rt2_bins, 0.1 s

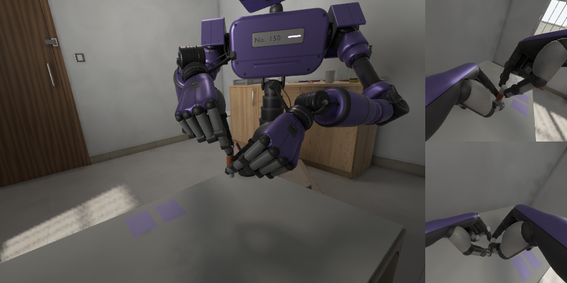R 832 -228 223, 2 36 -93, 100 -5 0, 5, tips 25 59 217, 28 100 220, 12 79 110, -17 75 98, -39 74 89. L 833 -214 156, -2 -79 -62, -100 5 -3, 4, tips 28 -60 217, 29 -102 219, 12 -79 110, -17 -75 98, -39 -73 89. Camera 1422 -171 423, -94 -16 -30, -15 99 -7

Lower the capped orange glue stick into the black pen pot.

0 128 128 128 128 128 128 255 128 128 128 128 128 128 128 128 128 128 128 128 128 128 128 128 129 130 128 128 128 255 126 142 132 126 116 132 128 128 128 128 128 128 128 128 128
